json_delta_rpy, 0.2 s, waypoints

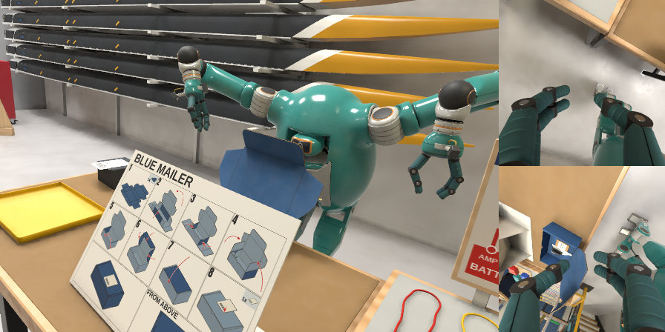R 430 -258 257, 16 43 -89, -90 -32 -31, 35, tips 0 -27 145, 12 25 147, -12 26 147. L 309 423 208, -1 1 -100, 35 -94 -1, 35, tips 0 27 146, 12 -26 146, -12 -26 147. Base. Camera 1228 472 465, -80 -52 -29, -57 82 10

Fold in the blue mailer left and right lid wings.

{"right": {"position": {"x": -0.3, "y": 0.0, "z": 0.2}, "rotation": {"roll": 0.0, "pitch": 0.1, "yaw": 0.0}, "thumb": {"thumb_x": 0.0, "thumb_y": -0.1, "thumb_z": 0.0}, "index": {"index_x": 0.0, "index_y": -0.3, "index_z": 0.0}, "middle": {"middle_x": 0.0, "middle_y": 0.1, "middle_z": -0.1}}, "left": {"position": {"x": -0.3, "y": 0.0, "z": 0.1}, "rotation": {"roll": 0.0, "pitch": -0.1, "yaw": 0.0}, "thumb": {"thumb_x": 0.0, "thumb_y": 0.1, "thumb_z": 0.0}, "index": {"index_x": 0.0, "index_y": -0.1, "index_z": -0.1}, "middle": {"middle_x": 0.0, "middle_y": -0.1, "middle_z": -0.1}}, "base": {"forward": -10.0, "left": 26.8, "turn_left": -3.0}}
